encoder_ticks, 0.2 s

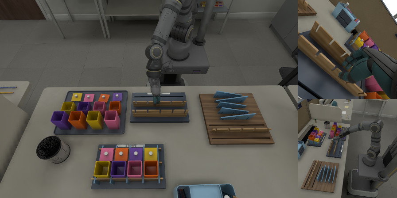R joints 34 7 4 121 51 23 -71, 463 -153 80, 6 0 -100, 100 -1 6, 16, tips 13 25 104, 20 54 105, 6 54 105. Torso joints 401. Base. Camera 866 -182 694, -55 -1 -83, 0 100 -1
2430,2127,2091,3429,2626,2315,1235,16,13,25,104,20,54,105,6,54,105,401,0,0,2048

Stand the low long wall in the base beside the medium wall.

2366,2084,2093,3406,2463,2329,1454,16,12,25,104,20,54,105,6,54,105,401,0,0,2048
